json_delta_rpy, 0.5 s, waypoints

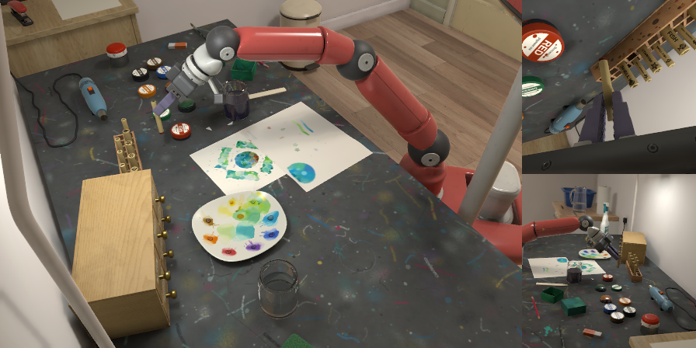R 747 266 876, 69 29 -67, -14 95 27, 10. Camera 301 1046 1503, 18 -69 -71, -97 -22 -3

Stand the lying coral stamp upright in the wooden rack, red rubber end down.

{"arm": {"position": {"x": 44.1, "y": 22.9, "z": -4.5}, "rotation": {"roll": -10.0, "pitch": -14.2, "yaw": 13.6}, "grip": 0.00}}
